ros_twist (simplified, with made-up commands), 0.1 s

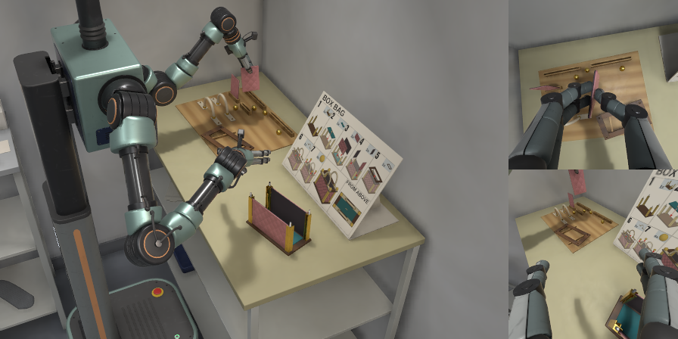R 412 -153 216, 50 71 -50, 82 -58 0, 126, tips 0 -75 146, 12 74 147, -12 74 147. L 626 262 255, 43 5 -90, -16 -98 -13, 0, tips 0 8 145, 12 -7 147, -12 -9 146. Base. Camera -174 -1407 1251, 35 70 -62, 90 -44 1

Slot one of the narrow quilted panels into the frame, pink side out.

right_twist: {linear: {x: 0.007, y: 0.018, z: 0.000}, angular: {x: -0.03, y: 0.01, z: 0.00}}
right_gripper: {position: 0.126}
right_thumb: {thumb_x: 0.000, thumb_y: 0.000, thumb_z: 0.000}
right_index: {index_x: 0.000, index_y: 0.000, index_z: 0.000}
right_middle: {middle_x: 0.000, middle_y: 0.000, middle_z: 0.000}
left_twist: {linear: {x: 0.006, y: 0.017, z: -0.008}, angular: {x: -0.03, y: 0.01, z: 0.00}}
left_gripper: {position: 0.000}
left_thumb: {thumb_x: 0.000, thumb_y: 0.000, thumb_z: 0.000}
left_index: {index_x: 0.000, index_y: 0.000, index_z: 0.000}
left_middle: {middle_x: 0.000, middle_y: 0.000, middle_z: 0.000}
cmd_vel: {linear: {x: -0.048, y: -0.081}, angular: {z: -0.18}}
